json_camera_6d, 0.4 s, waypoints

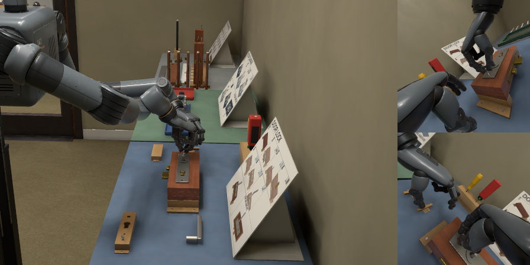R -52 54 1807, -2 93 37, 97 -8 25, 2, tips 17 37 123, 24 56 124, 6 55 125, -13 40 64. L -34 36 1920, 15 99 5, -76 8 65, 64, tips 17 -6 124, 27 -87 125, 6 -87 124, -13 -40 67. Base. Camera 826, 3 -93 -37
{"right": {"position": [-0.052, 0.054, 1.807], "rotation": [-0.257, -0.358, 0.898, 0.966, -0.077, 0.246], "gripper": 0.002, "thumb": [0.017, 0.037, 0.123], "index": [0.024, 0.056, 0.124], "middle": [0.006, 0.055, 0.125], "ring": [-0.013, 0.040, 0.064]}, "left": {"position": [-0.034, 0.036, 1.920], "rotation": [-0.637, 0.131, -0.759, -0.757, 0.081, 0.649], "gripper": 0.064, "thumb": [0.017, -0.006, 0.124], "index": [0.027, -0.087, 0.125], "middle": [0.006, -0.087, 0.124], "ring": [-0.013, -0.040, 0.067]}, "base": [0.000, 0.000, 0.000]}

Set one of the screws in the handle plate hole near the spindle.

{"right": {"position": [-0.053, 0.061, 1.810], "rotation": [-0.259, -0.357, 0.897, 0.966, -0.077, 0.248], "gripper": 0.002, "thumb": [0.017, 0.036, 0.123], "index": [0.024, 0.057, 0.124], "middle": [0.006, 0.056, 0.125], "ring": [-0.013, 0.040, 0.064]}, "left": {"position": [-0.034, 0.036, 1.920], "rotation": [-0.637, 0.131, -0.759, -0.757, 0.081, 0.649], "gripper": 0.064, "thumb": [0.017, -0.006, 0.124], "index": [0.027, -0.087, 0.125], "middle": [0.006, -0.088, 0.124], "ring": [-0.013, -0.040, 0.067]}, "base": [0.000, 0.000, 0.000]}
